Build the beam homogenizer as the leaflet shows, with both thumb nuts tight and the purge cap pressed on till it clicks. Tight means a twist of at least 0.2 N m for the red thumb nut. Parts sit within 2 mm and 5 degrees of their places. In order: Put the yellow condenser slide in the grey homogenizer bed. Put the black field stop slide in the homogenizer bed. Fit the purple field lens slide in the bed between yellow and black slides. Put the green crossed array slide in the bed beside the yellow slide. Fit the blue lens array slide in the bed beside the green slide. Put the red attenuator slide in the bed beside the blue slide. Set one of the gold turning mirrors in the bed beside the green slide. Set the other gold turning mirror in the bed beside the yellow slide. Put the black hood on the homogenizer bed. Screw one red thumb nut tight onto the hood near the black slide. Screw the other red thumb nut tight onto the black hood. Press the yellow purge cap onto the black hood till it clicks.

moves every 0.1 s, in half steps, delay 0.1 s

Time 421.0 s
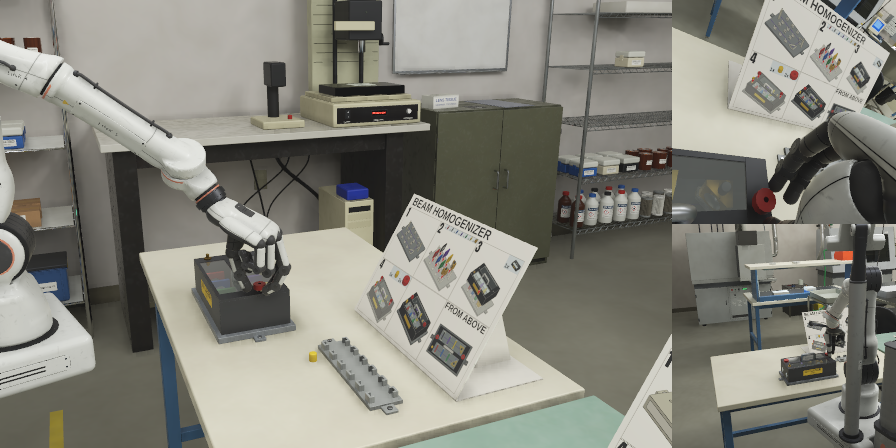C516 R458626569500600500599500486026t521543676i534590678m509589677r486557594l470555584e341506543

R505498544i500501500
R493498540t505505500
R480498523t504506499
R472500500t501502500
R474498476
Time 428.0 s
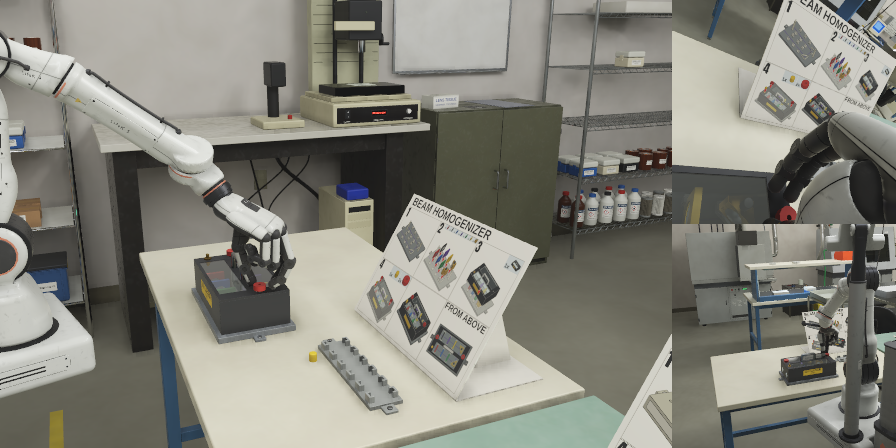C516 R458626578500600499599500486027t522542677i534590678m509591678r486557594l470555584e344507544

R476500466t499500500
R487502455t499499500m499494498
R499502454m499491498
R512502467m500493498
R523502486i499494499m500499500
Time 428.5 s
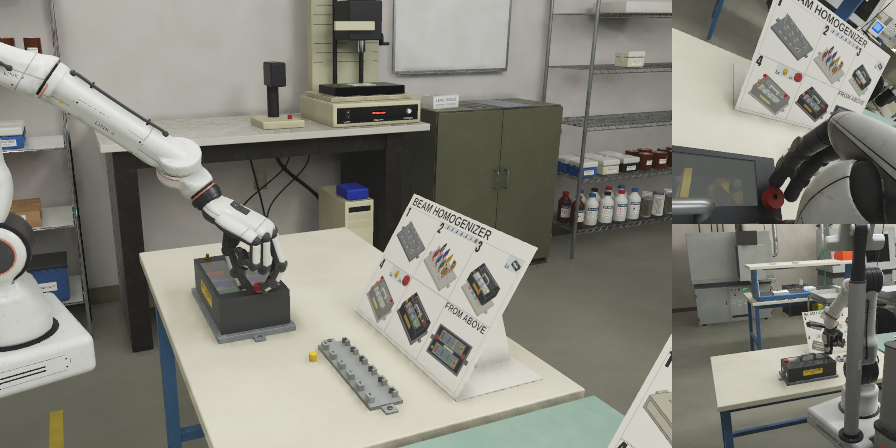C516 R455626571501600500599499487029t522542676i535596679m509591678r486557594l470555584e338506542

R525498512i499495499m500501500
R522498532i500499500
R509498543
R497498544t504505500m500501501
R484498529t504507499i500501500
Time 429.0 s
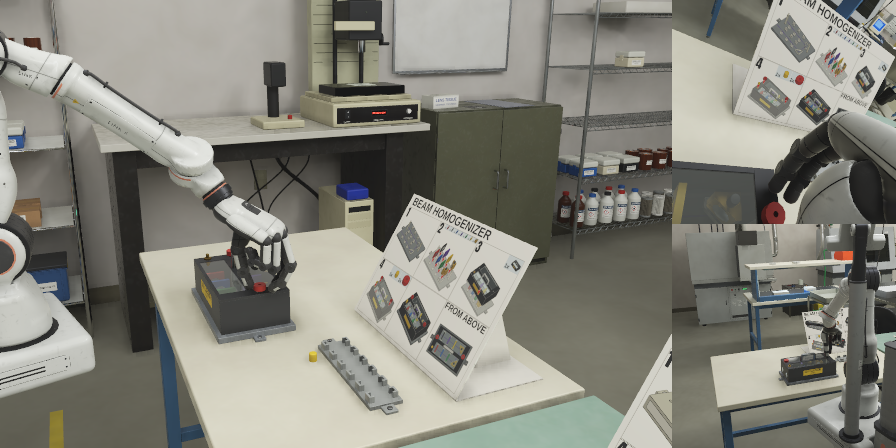C516 R459626574500600500599500486031t518537677i533590678m509590677r486557594l470555584e344507544

R473500510t502503500
R473500484t500501500
R476500466t500499500m500498499
R487502455
R499502454m500491497
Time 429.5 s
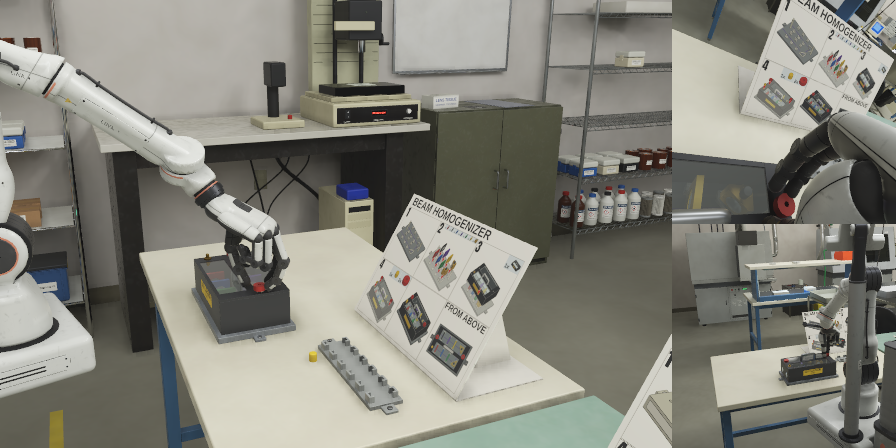C516 R455626575501600500599499486030t522543677i533591678m509598680r486557594l470555584e339506542

R513502465m500493497
R523500486i499493499m500499499
R525498512i499495499m500501500
R520500531i500499500m500502501
R509498543i500501500
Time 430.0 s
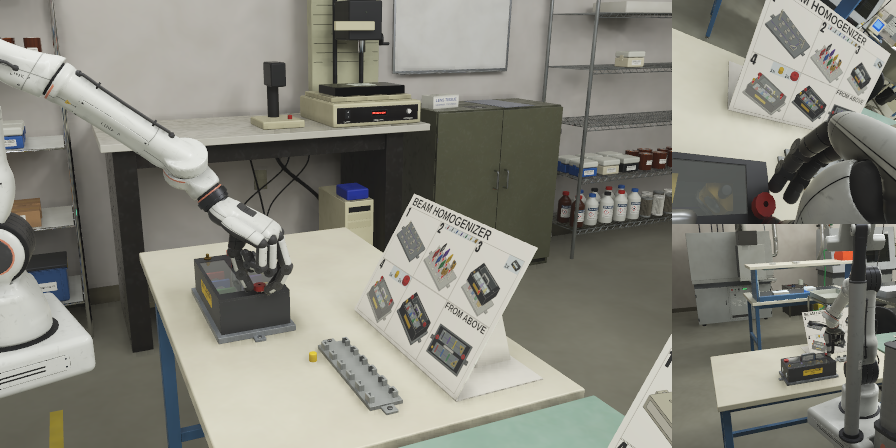C516 R458626570500600500599500486026t521542676i534589678m509589677r486557594l470555584e342506543

R497498546
R486498531t504506499
R475500508t501503500
R471498484t500501500
R476498466m500499500
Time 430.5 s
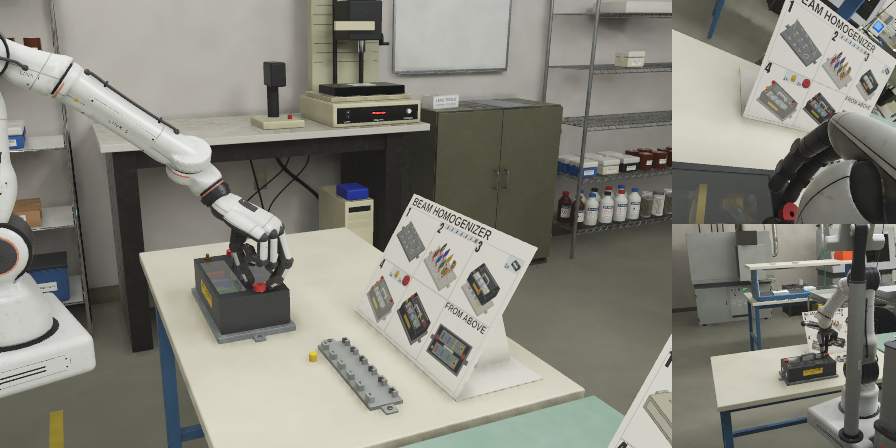C516 R457626578501600499599499486027t522543676i534590678m509592678r486557594l470555584e342507544

R487502453m499494498
R499504452m499491497
R513502465m499493498
R521502483i498494499m500499500
R525498512i499496499m500501500
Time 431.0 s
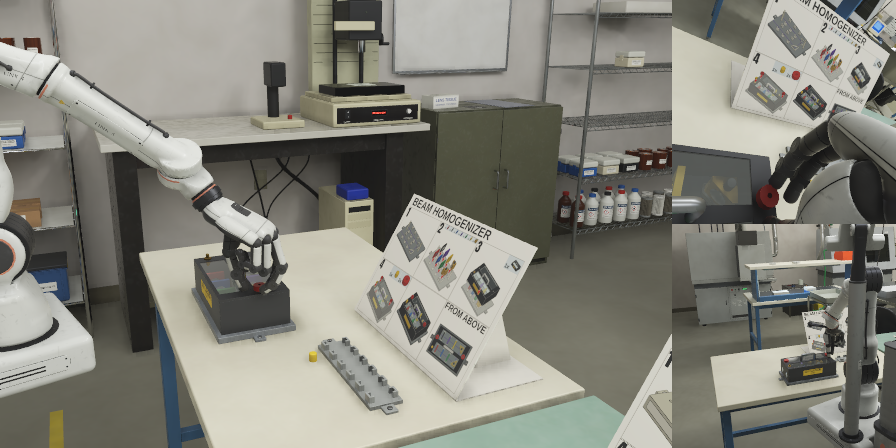C516 R456626569501600500599499487027t522543676i534593678m509589677r486557594l470555584e339506542

R522498534i500499500m500502501
R509498543i501501500
R497498546t507503500
R486498533t507506500i500501500
R477500510
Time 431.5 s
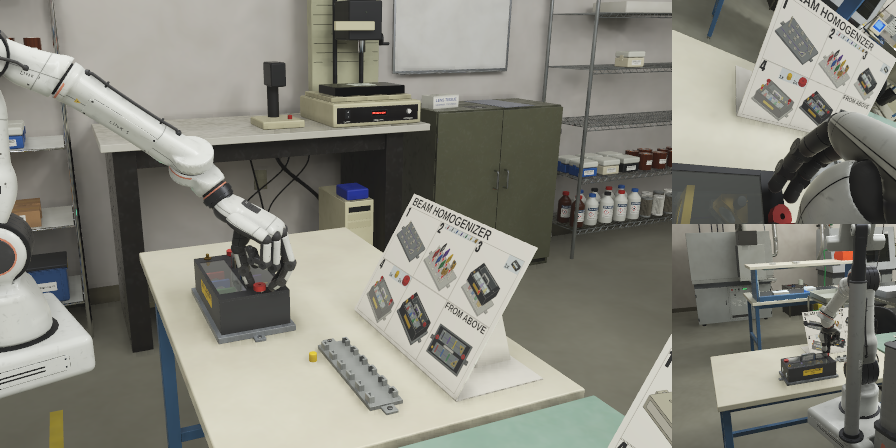C516 R459626576500600499599500486029t520540677i534590678m509590678r486557594l470555584e344507544

R485504483t500501500
R500506466t499499500
R504506472m500498499
R501504488t498499500
hold
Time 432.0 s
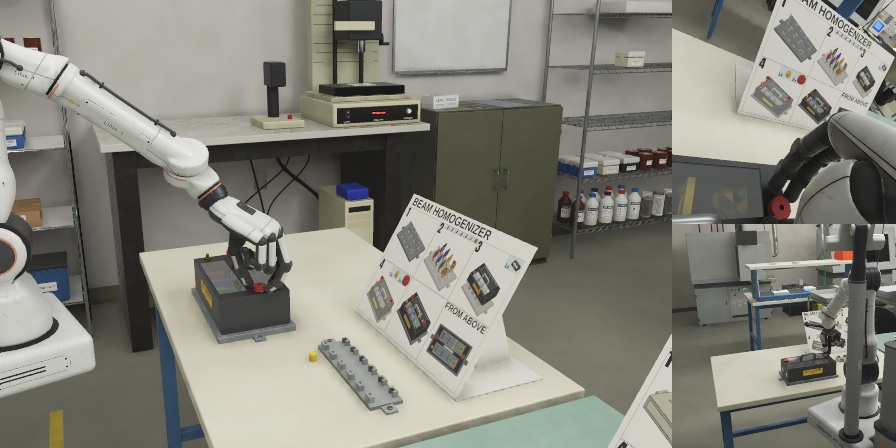C516 R457626574500600500599500486026t523543677i534591678m509591678r486557594l470555584e342506543

hold
Rt498504500i500496500m500495500
hold
Ri500496500m500495500
Rt499505500i500496500m500500499
Rt499500499i500496500
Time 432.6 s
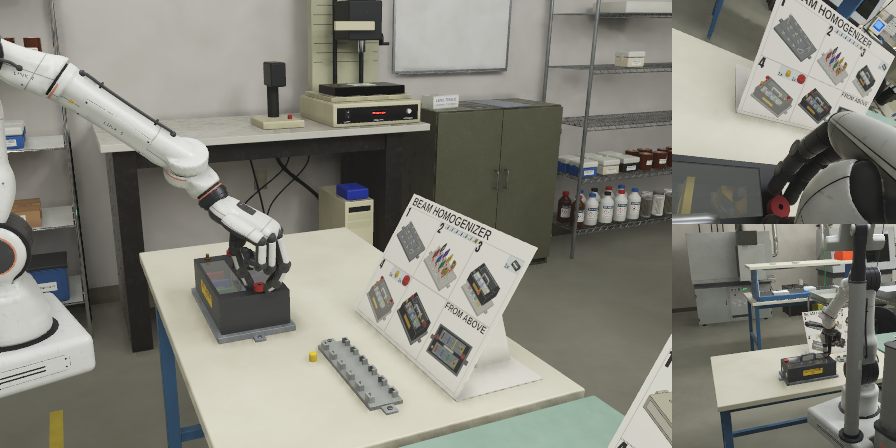C516 R457626574500600500599500486021t522545677i534587678m509588679r486557594l470555584e342506543

Ri500496500
Rt499500499i500495500
Rt500512498i499497499m500496499r500500498l500501499
Rt501523494i498493497m500491497r500500496l501501497
Rt502531490i498489495m500487495r500500496l501501496
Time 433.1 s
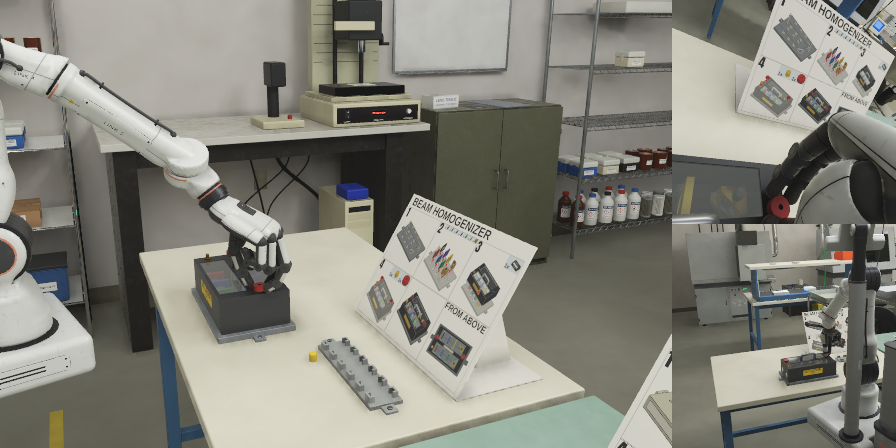C516 R457626574500600500599500486019t522545676i534582678m509588677r486557594l470555584e342506543

R500502496500508500500i498488495r500500496l501501496
R502500498500524500500i498487495r500500496l501501496
R502498498500534500500r500500496
R502498498500536500500t504527490m499487494r500501496l500501497
R502498498498536498500r500501496l500501497
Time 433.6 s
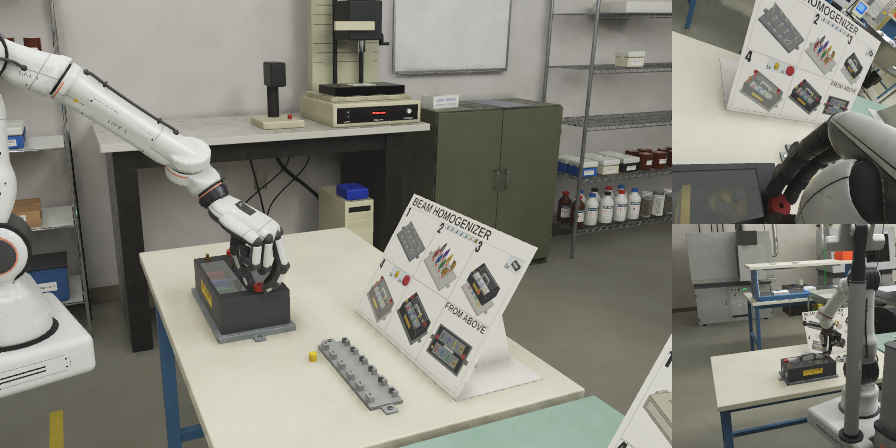C516 R457626574500600500596500472015t520548676i534582677m510587677r486557587l470557578e343507544

R500498496498536500500t507528490i497489496r500501496l500501497
R500498496500538500500
R500500496500538500500t509527490m499485494r500501497l500501497
R500500496500538500500
R500500496500538502500t510528490r499502498
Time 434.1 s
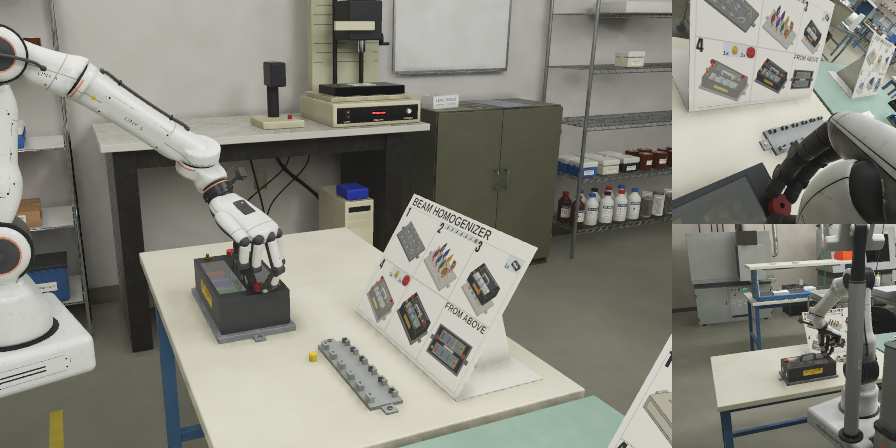C516 R457626574501600500583500444015t518549676i534581677m509588678r486558582l470558574e350507548

R498500496500538502500
R498500496498538502500t512528490m498484493r499502499
R498500496498538500500
R496500494500538502500
R492500493500530502500t504525491m499483493r500501499
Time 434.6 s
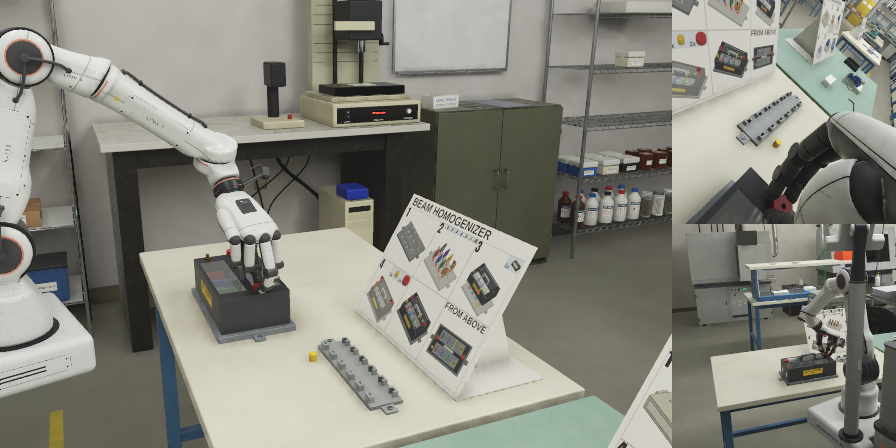C516 R458626574501600500557499418011t524551676i533579677m509588678r486560580l469559572e358509554

R492500493500516502500
hold
hold
R498498498500500500500
Rt503525491
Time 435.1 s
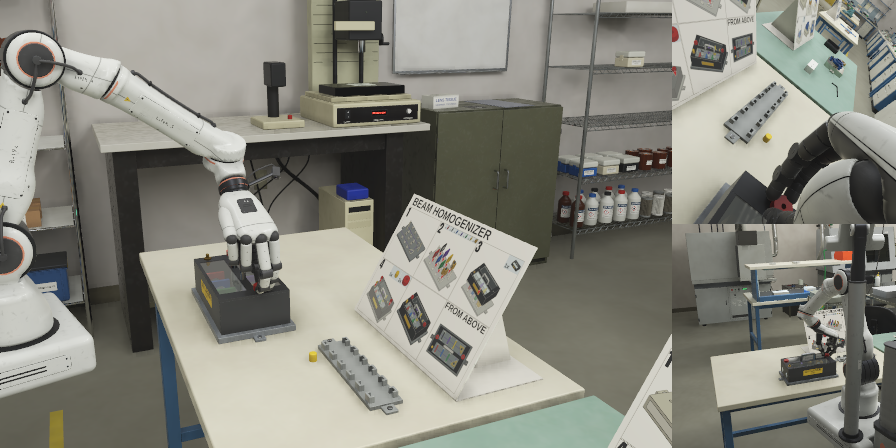C516 R458626574500600500547500412011t524551676i533579677m509588678r486561580l469559572e361510555

hold
R496498498
R498498498500500500500
hold
R498498498t502524491i498493497m500482492
hold
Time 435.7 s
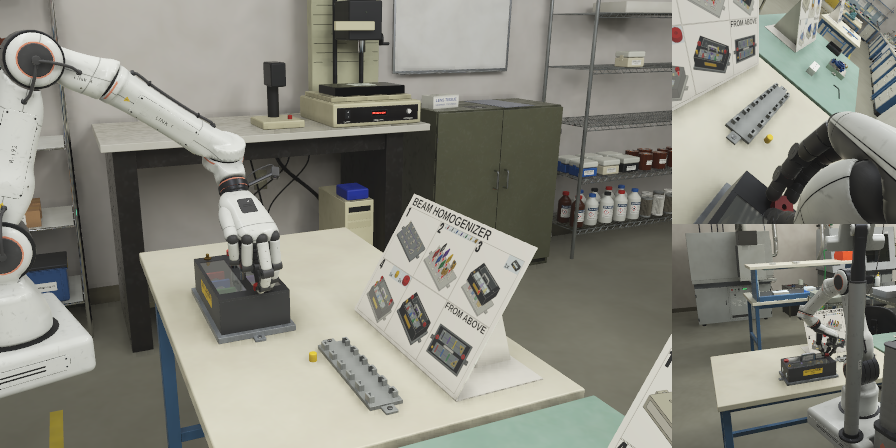C516 R458626574500600500548499412011t524551676i533579676m509588678r486561580l469559572e361510555

R498498498500500500500
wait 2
Rr500500499
Rt501520493i499495498m499485493l499500500
Rt500508498i500498499m499494498r501500500
Rt500499500i500501500m500501500
Rt500499500i500501500
Rt500498500i500502500m501502500
Rt500498500i500502500m500502500r499500500l501500500
Rt500494500i500507500m500505500r499499501l501499501
Rt499494500i500510501r499499505l501500504
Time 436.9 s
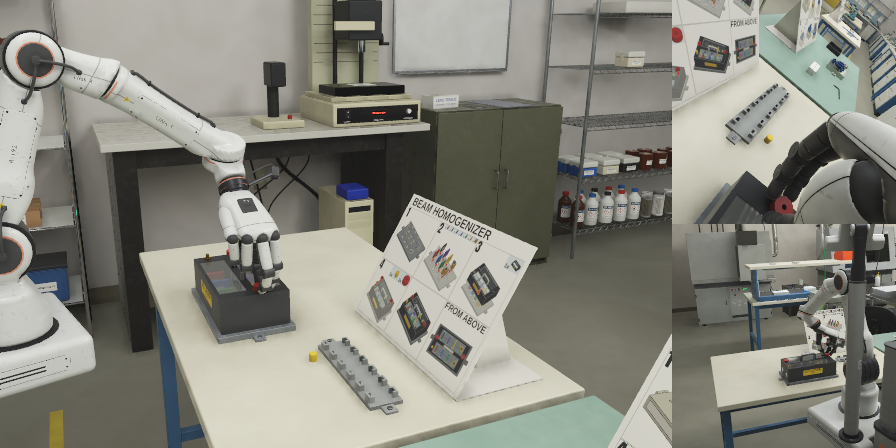C516 R458626574500600500548499413017t523548676i533581676m510591678r487561579l468559572e361510555

Rt499495500i500512501m500502500r500498505l501498505
Rt499497500i500506501m500498500r500497510l501497509
R498496500r500499506l501498507
R496480498500506500500r500500505l500500504
R494462494500508500500r500500503l501500503
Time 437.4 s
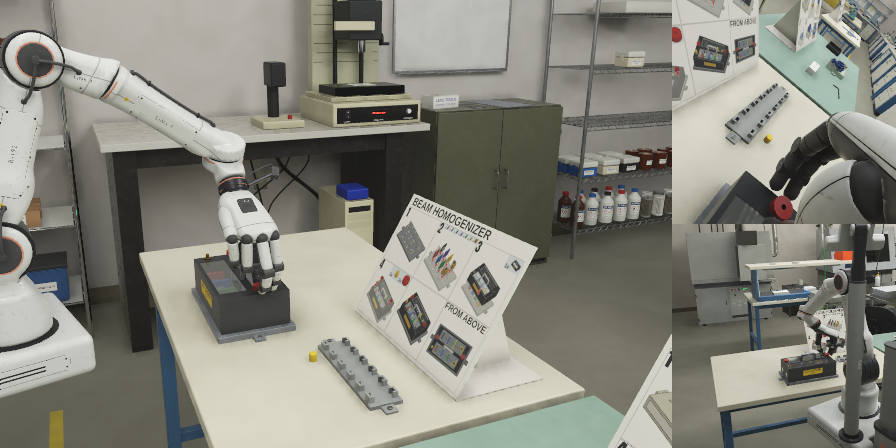C516 R458626574500600499548499412030t522541676i533593678m509593678r486557589l469556581e361510555

R507458482500506500500r500500503
R522464468500506500500
R542486449500506502500t499500500r500499502
R559506434500508500500l500500501
R565524426500510500500
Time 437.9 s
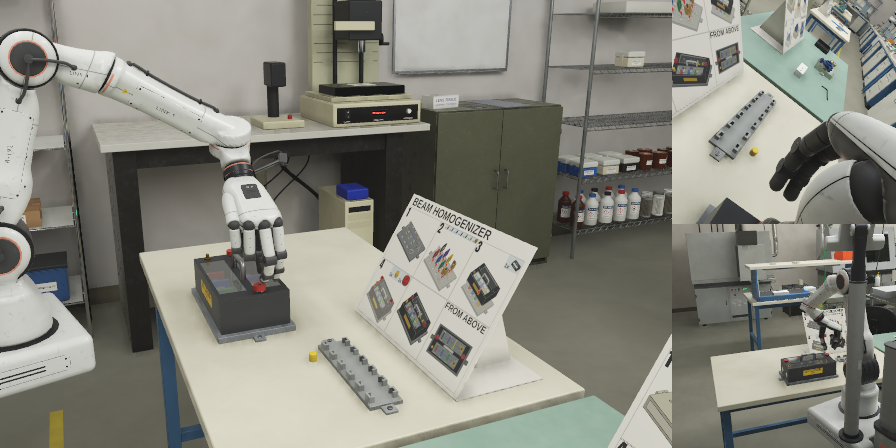C516 R463618568500600500543500409030t522541676i533592678m509593678r486558593l470556584e361510553

R561534428500512500500
R557544434498510498500
R557552436498510496500
R550562441498508496500
R544568449498508498500
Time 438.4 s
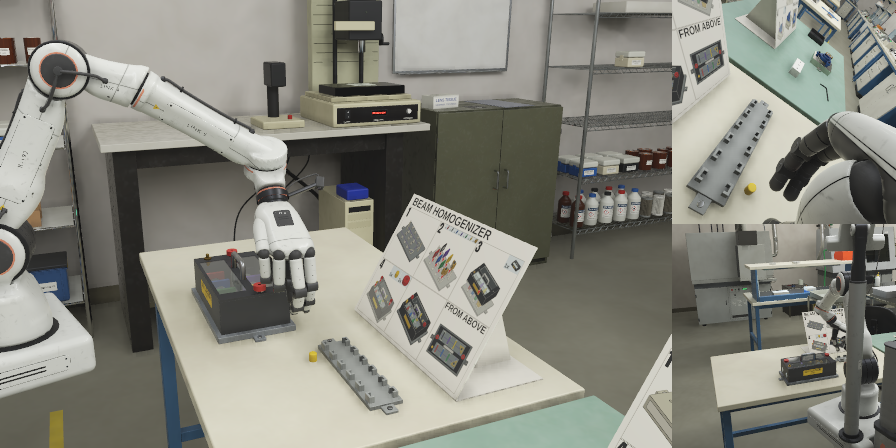C516 R480628549499600500534501406030t521541676i533592678m509593678r486557594l470556585e377515553

R526562468
R511548487
R500526496
hold
R498498502500500498500
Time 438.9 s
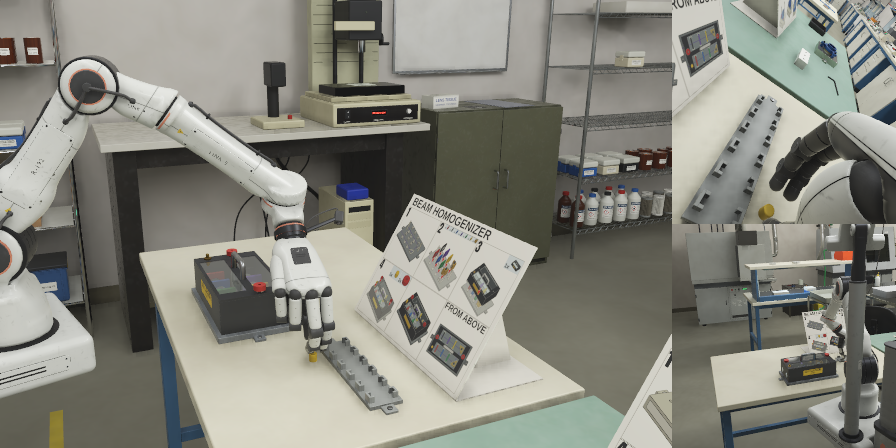C516 R486643541499600500530500405030t521541676i533592678m509593678r486557594l470556585e388521553

hold
R498500500t500501501m500498500
R498512498t500501500l501500499
R498526498t501506499i500498500m499497499r500501497l501500498
R498532498t500501500i500501501m499500500r499500500l501500500
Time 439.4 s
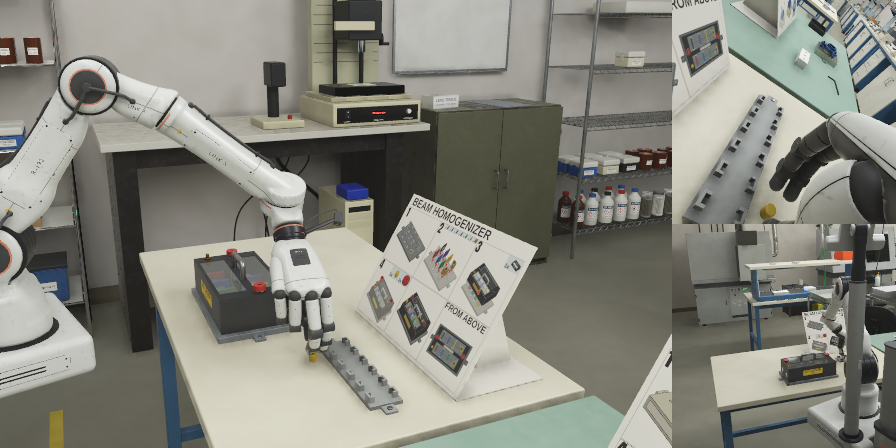C516 R486644541500600500530500405029t521542677i533592678m509591678r486557594l470556585e388522553

R498530500t500499500i500499500l500500501
R498518500r500500502
hold
hold
Rt500500501i500499500m501498500
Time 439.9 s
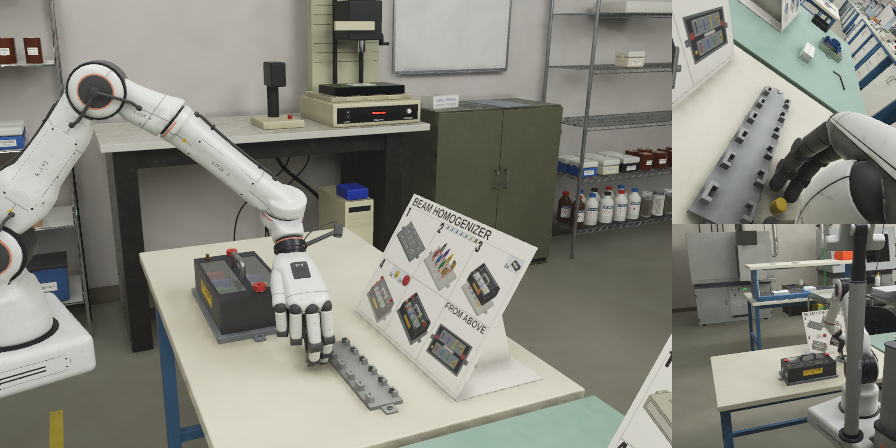C516 R487650541500600500530500405027t521543676i533591678m508591678r486557594l470556585e391523554

Rt500503501i500496500m501495500
hold
Rt500504500i500496500m500495500
Rt500506500i500496500m500495500
Rm500495500
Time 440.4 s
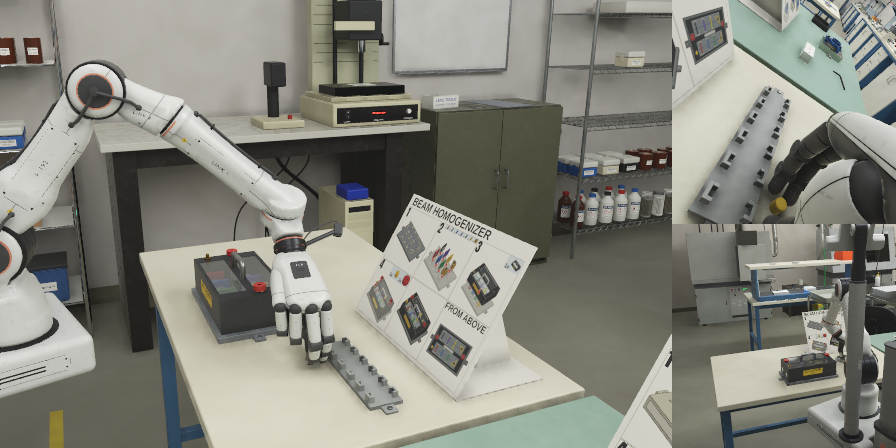C516 R486649541500600500530500405020t521545677i533587678m509585678r486557594l470556585e391523554

Rt500507499i500496500m500495500
Rt500508499i500496500m500495500
Ri500496500m500495500
Rt500501500i500496501m500499500
Ri500496500
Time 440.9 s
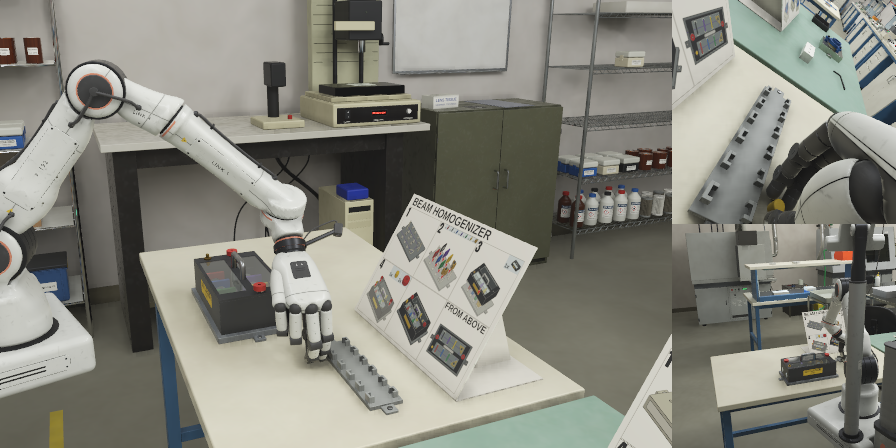C516 R486649541500600500530500405009t521550677i533581678m509579679r486557594l470556585e391523554

Ri500495500
Rt500503499i500497499m500498499
Rt500508498m499496498r500500498l500500499
Rt501512497i499497499m499494498r500500496l501500496
Rt501515496i499495498m499494497r500500496
